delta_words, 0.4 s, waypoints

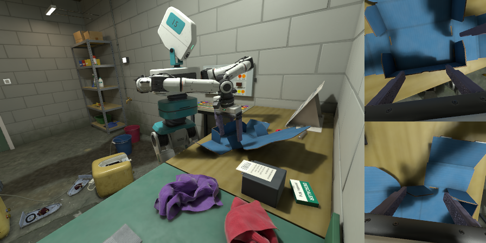R 227 357 775, 14 99 4, -56 4 83, 103. L 245 346 961, 6 100 -8, -83 0 -56, 113. Base. Camera 437, -2 32 95, 100 6 0

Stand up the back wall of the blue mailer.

R left 24 up 2 away 36 tipaway 1 tipleft 1 close 2 L right 2 down 15 near 1 tipaway 1 tipright 1 open 2 B500500500
